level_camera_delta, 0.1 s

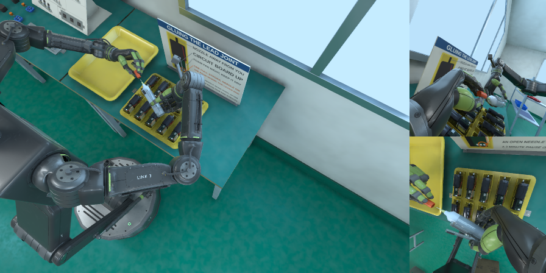R -191 849 470, -88 39 -27, 24 86 45, 40, tips 15 19 124, 20 74 125, 4 74 125, -12 74 122, -27 70 109. L -274 820 598, 50 23 -83, -81 48 -35, 8, tips 14 -34 125, 24 -59 126, 6 -55 125, -10 -41 65, -22 -39 59. Base. Camera 1797, 0 93 36, 100 0 0

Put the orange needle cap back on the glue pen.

R500500500500500500485t501517497i500489498m500494498r500499500l499500500 L502502496500500500492t501498499i499504498r500500499l500500500
